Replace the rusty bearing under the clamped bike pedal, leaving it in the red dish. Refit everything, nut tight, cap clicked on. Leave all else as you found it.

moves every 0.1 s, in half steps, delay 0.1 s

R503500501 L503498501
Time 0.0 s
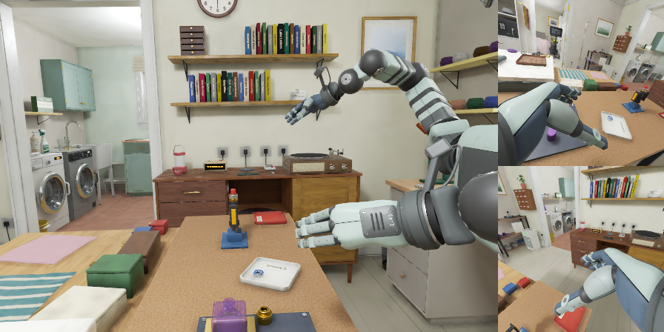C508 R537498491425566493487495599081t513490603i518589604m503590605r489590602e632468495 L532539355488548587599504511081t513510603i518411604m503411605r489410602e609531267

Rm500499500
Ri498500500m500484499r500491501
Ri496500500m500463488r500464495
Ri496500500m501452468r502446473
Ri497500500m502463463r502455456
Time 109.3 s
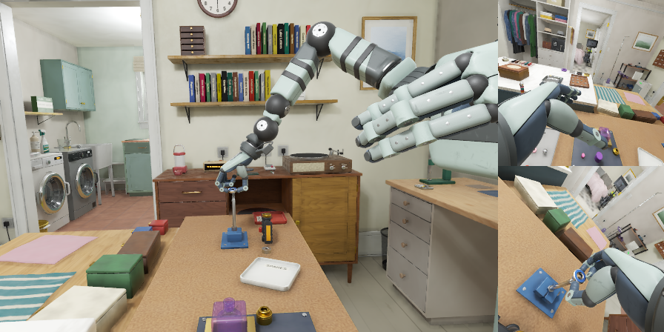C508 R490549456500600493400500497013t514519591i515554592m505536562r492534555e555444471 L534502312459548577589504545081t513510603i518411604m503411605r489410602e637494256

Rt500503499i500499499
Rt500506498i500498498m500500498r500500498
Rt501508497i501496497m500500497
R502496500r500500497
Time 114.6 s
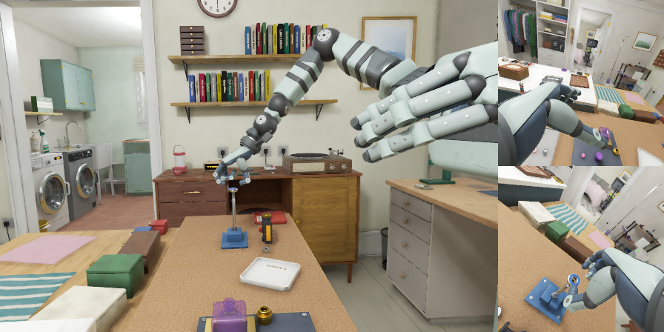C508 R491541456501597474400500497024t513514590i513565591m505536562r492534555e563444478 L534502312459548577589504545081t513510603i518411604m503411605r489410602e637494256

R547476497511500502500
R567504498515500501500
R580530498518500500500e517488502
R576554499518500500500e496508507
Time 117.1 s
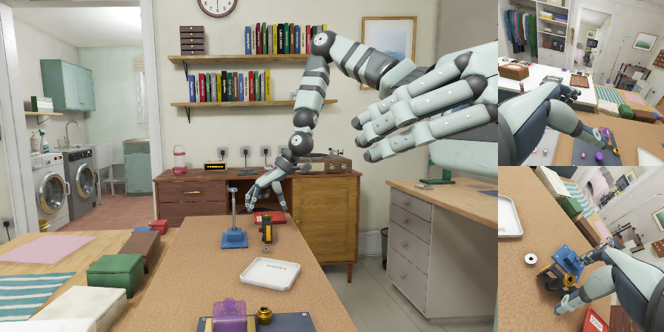C508 R513561456500600499400500497081t513491604i520585605m505585605r492534555e559448479 L534502312459548577589504545081t513510603i518411604m503411605r489410602e637494256

R498530500500498500500t500511501i500491500m500489500
R500534500t500509500i500490500m500489500
R500528502t500506500i500490500m500488500
R502518500t500503499i500489500m500489500
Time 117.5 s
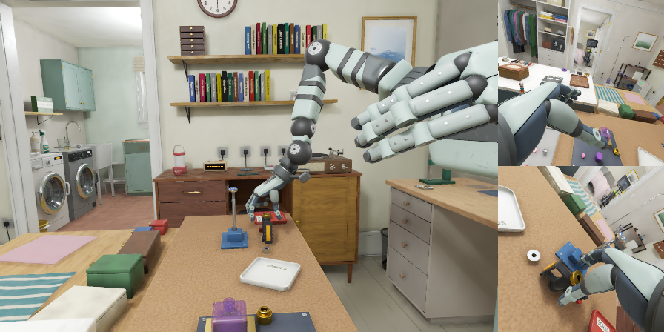C508 R513567456500600499400500496056t513504606i520573605m505572605r492534555e555455480 L534502312459548577589504545081t513510603i518411604m503411605r489410602e637494256

Rt500503498i500496500m500495500
R502500500t500506499i500495500m500497500
Rt500509500
Rt500502500m500497500
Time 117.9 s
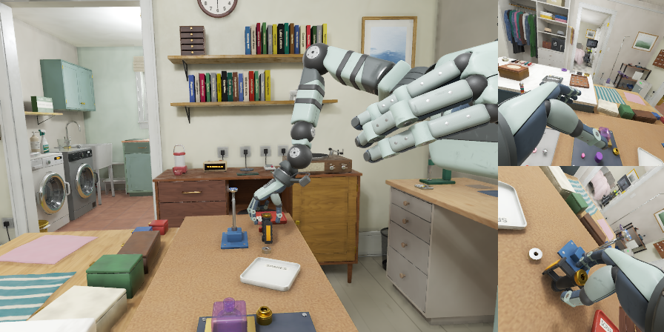C508 R513569456500600499400500496044t513509604i520566605m505565605r492534555e555456480 L534502312459548577589504545081t513510603i518411604m503411605r489410602e637494256

Rt500506500i500495500m500496499r500500499
Rt500502500i500497500m500498500r500500501
Rt500505500i500495500m500496500
Rt500505500i500495500m500496500r500500501
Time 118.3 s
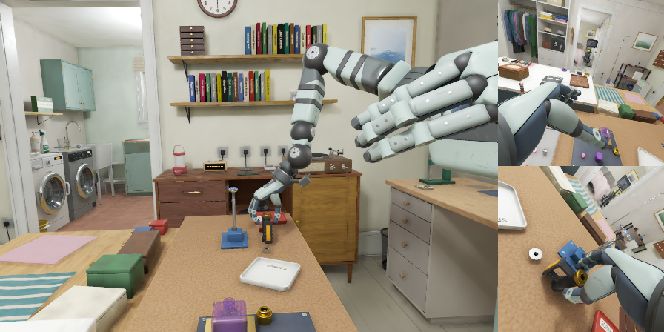C508 R513569456500600499400500496037t513513605i520562605m505562605r492534555e555456480 L534502312459548577589504545081t513510603i518411604m503411605r489410602e637494256

Ri500495500m500495500
Rt500505500i500495500m500495500
Rt500505500i500495500m500495500
Ri500495500m500495500
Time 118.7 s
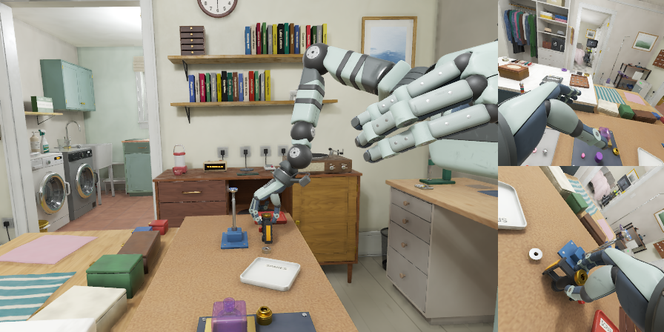C508 R513569456500600499400500496025t513519605i520556605m505556605r492534556e555456480 L534502312459548577589504545081t513510603i518411604m503411605r489410602e637494256

Rt500505500i500495500m500495500
Rt500505500i500495500m500495500
Rt500501500i500494500m500495500
Rt500502500i500498500m500499500
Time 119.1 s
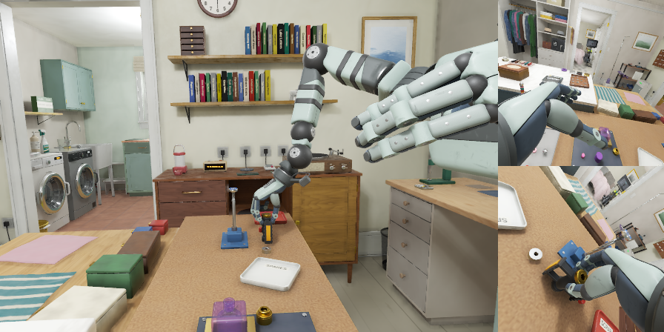C508 R513568456500600499400500496018t513521605i520551606m505551606r492534556e555456480 L534502312459548577589504545081t513510603i518411604m503411605r489410602e637494256

Rt501511497i499496498m500496498r500500499
R502500501t502521493i498493496m500493496r500500497
Rt502525491i498490495m499490495
Rt502523492i498489496
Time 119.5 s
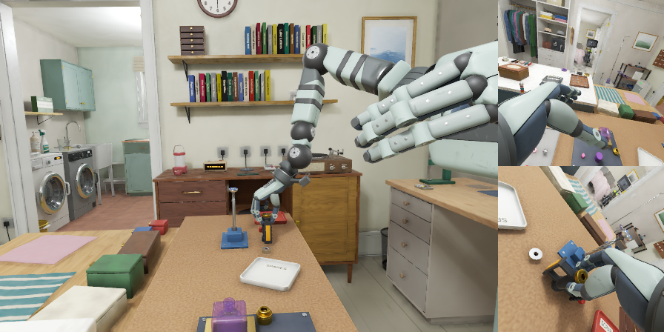C508 R513569456500600499400500496015t513524604i520551605m505551605r492534553e555456480 L534502312459548577589504545081t513510603i518411604m503411605r489410602e637494256

Ri498488496m499489495r500500498
R502496500r500500498
R502492500i498487496r500500498
R502488501
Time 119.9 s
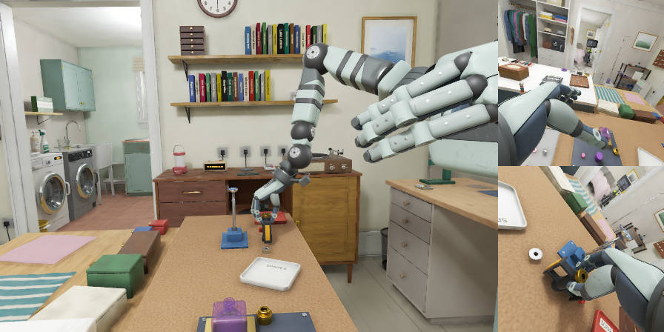C508 R513568456500600499400500496015t513524604i520551605m504551605r492534551e555455480 L534502312459548577589504545081t513510603i518411604m503411605r489410602e637494256

R502478501r500500498
R502464500
R498438500500496500500
R492412500500492500500t501522492r500501498
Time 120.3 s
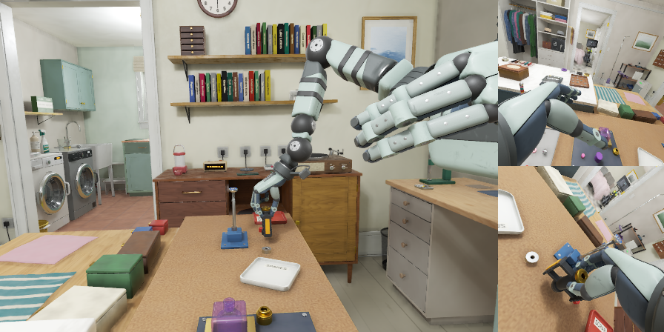C508 R512560456500600499400500495014t513524604i520551606m504551605r492534549e559447478 L534502312459548577589504545081t513510603i518411604m503411605r489410602e637494256

R478400501500488500500
R464398502500486500500e547438474
R447404502500486500500
R437414503500486500500i498488495r500501499
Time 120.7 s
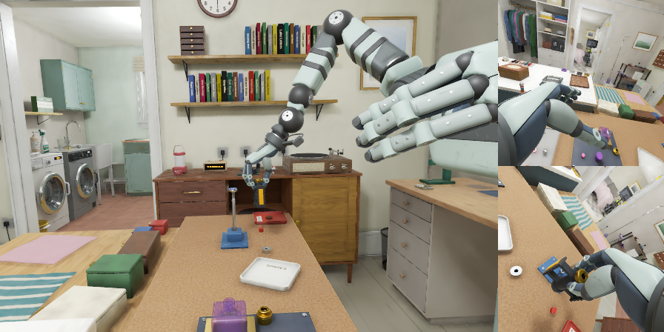C508 R505538456500600499401500485014t512524604i520550606m504551605r492535548e569433473 L535502311459548577589504545081t513510603i518411604m503411605r489410602e637494256

R433432502500486500500
R439452502500488500500
R457476502
R478496501500496502500
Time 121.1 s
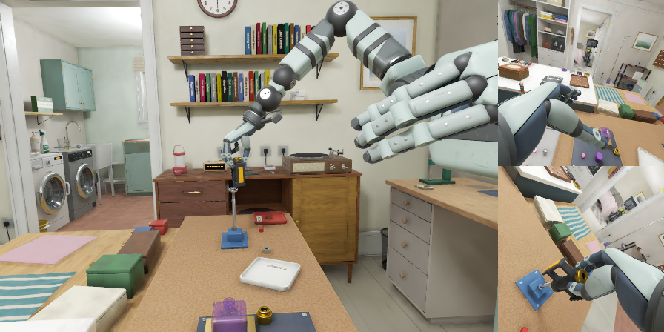C508 R491528456500600499403500477014t512523604i520550605m504551605r492536547e567432469 L534502311459548577589504545081t513510603i518411604m503411605r489410602e637494256

R492502500
hold
hold
hold
hold
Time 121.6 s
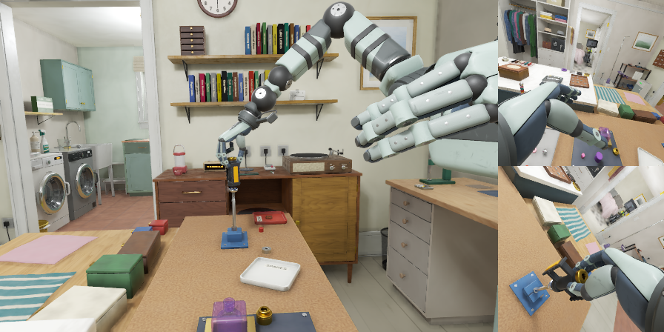C508 R490528456500600500403500476014t512523604i520550605m504551605r492536547e566432469 L534502312459548577589504545081t513510603i518411604m503411605r489410602e637494256

R502504500t504530487i497484493m500486492
R500510498t504531486m500485492
R500512498t504533485i496482492m500483491
R502510500
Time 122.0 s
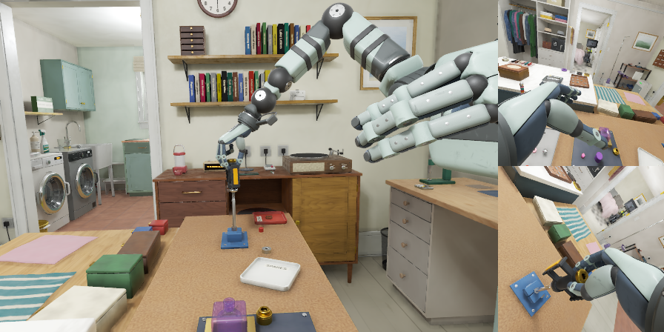C508 R490530456500600500403500476014t512524604i519550605m504551605r492536547e565433469 L534502312459548577589504545081t513510603i518411604m503411605r489410602e637494256

R502508500
R502510501
R503514503m500485493
R503518503500500498500
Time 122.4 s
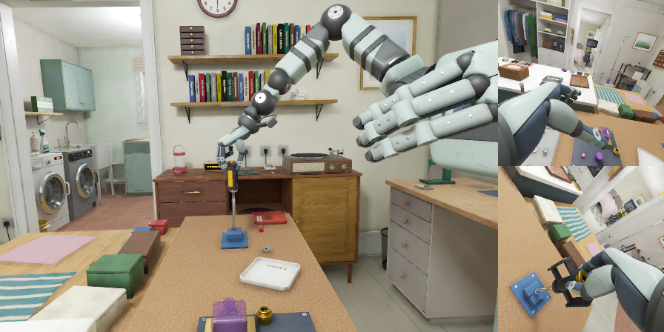C508 R490531455499600499403499476014t515523605i514550605m505550605r492536547e564434469 L535502311459548577589504545081t513510603i518411604m503411605r489410602e637494256

R503522503t500534485
R505528505
R506532507
R506532507t498534485
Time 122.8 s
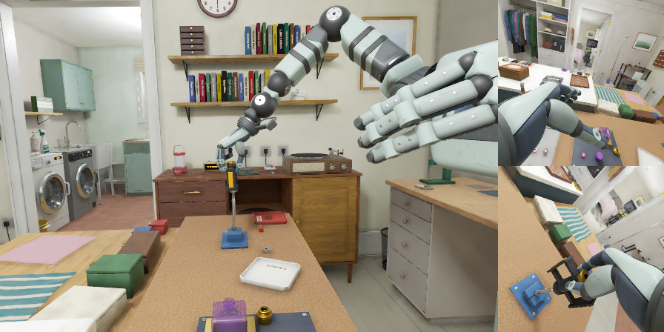C508 R489534455499600499403499476014t515523605i515548605m507549604r492536547e562436469 L535502311459548577589504545081t513510603i518411604m503411605r489410602e637494256

R506524507
Rt502535484
hold
hold
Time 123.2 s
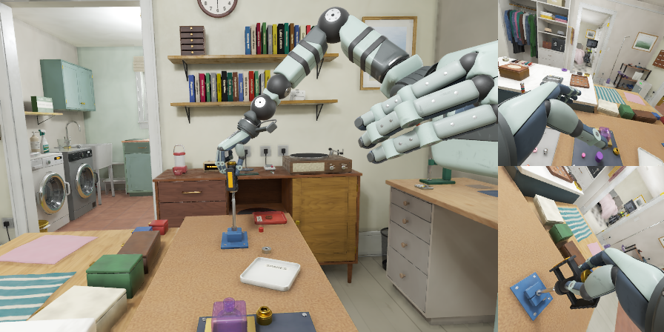C508 R489534455499600499403499476013t517523605i515548604m507549604r492536547e562436469 L535502311459548577589504545081t513510603i518411604m503411605r489410602e637494256

hold
R506530509
R506538509t500542476i501481490m497482490
R506538507t498530480r500500501
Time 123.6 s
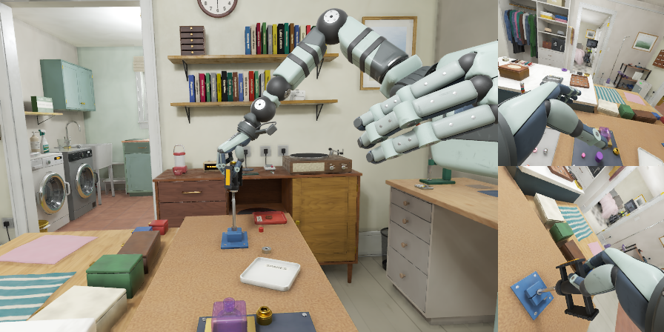C508 R488536455498600499403498476000t523539599i516540602m506543602r491536545e561437470 L535502311459548577589504545081t513510603i518411604m503411605r489410602e637494256

R512548505i500486493m498486492
R514556505t495525484
R514560507
R512560509
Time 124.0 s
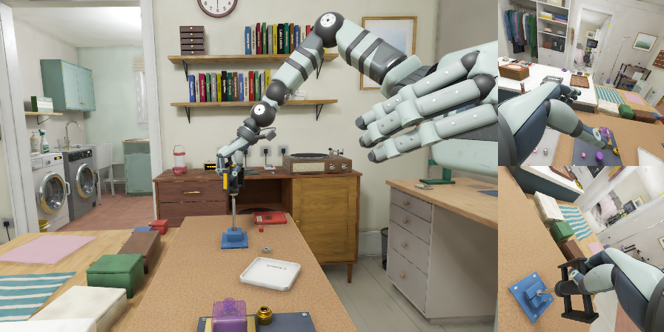C508 R488540455498600500403498476000t526540598i517538602m504541601r491536544e558440470 L535502311459548577589504545081t513510603i518411604m503411605r489410602e637494256

R514560509
R514560507
R514560509
R516560508
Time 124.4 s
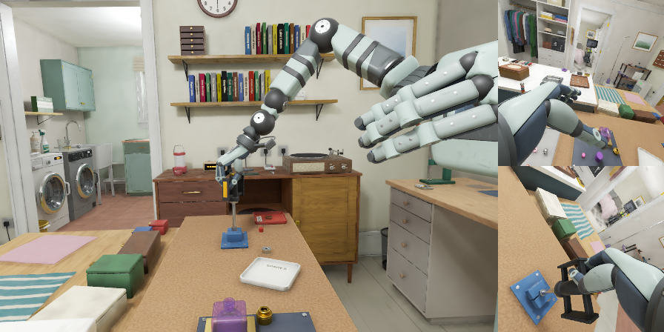C508 R488545455498600500403498476000t526540598i517538601m504540601r491536544e555443470 L535502311459548577589504545081t513510603i518411604m503411605r489410602e637494256

R516562508
R517562510
R517558510
R517556510
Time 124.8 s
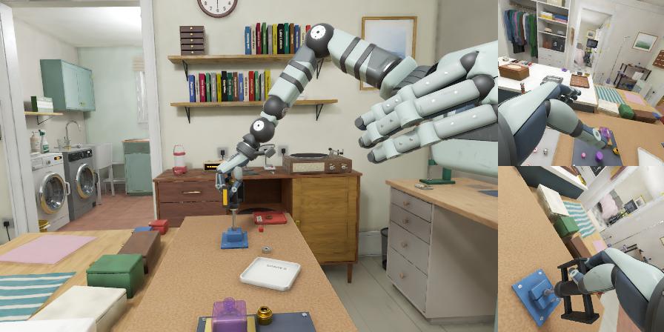C508 R488550454498600500403498476000t527541598i517538601m504540601r491536544e552446471 L535502311459548577589504545081t513510603i518411604m503411605r489410602e637494256

R517556510
R517556512
R517554512
R517552512
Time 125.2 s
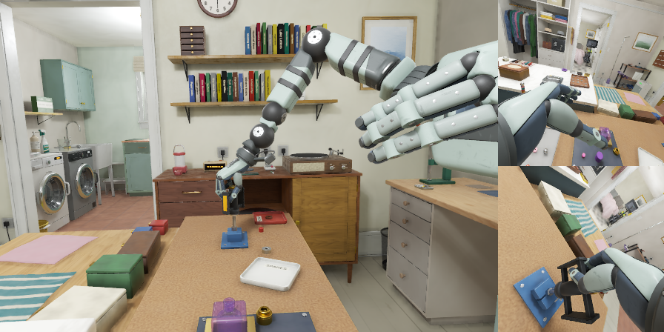C508 R488555454498600500403498476000t527541598i517538601m504540601r491536544e550449471 L535502311459548577589504545081t513510603i518411604m503411605r489410602e637494256

R517550512
R519544512
hold
hold
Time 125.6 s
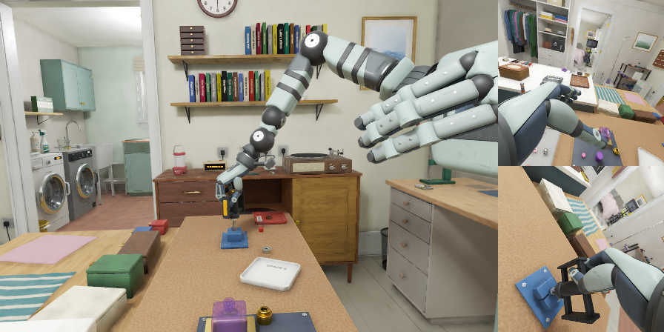C508 R488556454498600500403498476000t527541598i517537601m504540601r491536544e550451471 L535502311459548577589504545081t513510603i518411604m503411605r489410602e637494256

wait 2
R517530510
R514524509
R512518507
R510510506
R507506504
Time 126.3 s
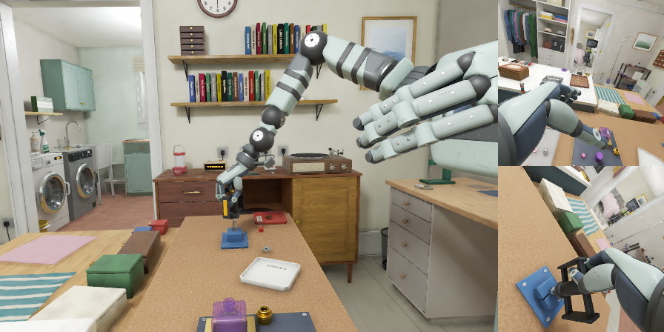C508 R488556454499600500403499476000t527541598i517538601m504540601r491536544e550450470 L534502311459548577589504545081t513510603i518411604m503411605r489410602e637494256

R505500505
R505500503
hold
hold
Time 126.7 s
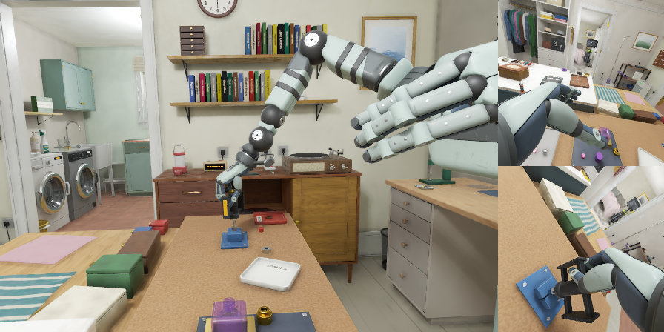C508 R488556454500600500403500476000t527542598i517538602m504540601r491536545e550450470 L534502312459548577589504545081t513510603i518411604m503411605r489410602e637494256

Rt497512493i499494496m500494496r500500501
R505502505t500499500i500499500m500499500r500500501
Ri501500500m500501500r500500501
Ri501501500r501500500 L502500501
R505502505t498500500m500501500
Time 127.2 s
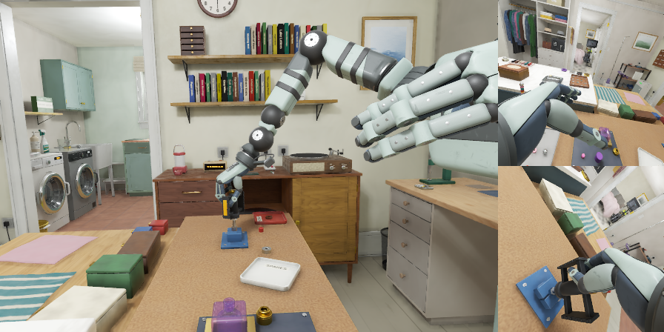C508 R488556454500600500403499476000t529539598i517539602m504542602r490536545e550450470 L534502311459548577589504545081t513510603i518411604m503411605r489410602e637494256

Rt498499501i500502500m500502500r500500501
Rt495492503i501509502m500508501r500499502
Rt489482505i502518502m500516502r500499504
Rt486473505i502523502m500517503r501498507
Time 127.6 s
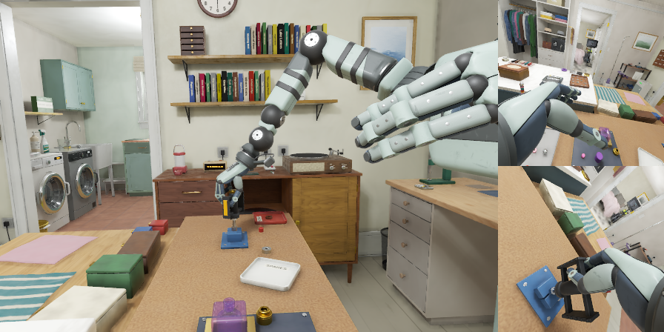C508 R488556454500600500403500476000t527535600i518544603m505547602r491536545e550450470 L534502311459548577589504545081t513510603i518411604m503411605r489410602e637494256

Rt482470502i502518501m500516502r501497509
Rt481472499i501512501m501511501r501498511
Rt484480497r501500509
Rt499499500m501504500r500501504
